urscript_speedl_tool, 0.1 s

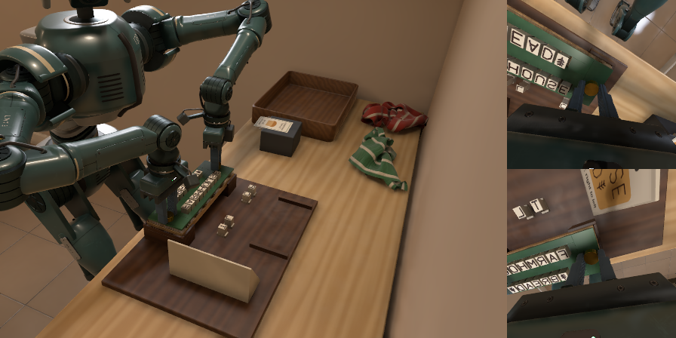R -158 623 735, 0 100 0, -46 0 -89, 25. L -65 622 956, 0 100 0, 12 0 99, 24. Base. Camera 715, 3 55 83, 100 -6 0

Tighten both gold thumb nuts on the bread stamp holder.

speedl(in_tool([0.000, 0.000, 0.000, 0.00, 0.00, 2.16]), a=5) # right
rq_move(255) # right
speedl(in_tool([-0.003, 0.004, 0.001, 0.00, 0.00, 2.10]), a=5) # left
rq_move(254) # left
set_base([0.000, 0.000, 0.00])
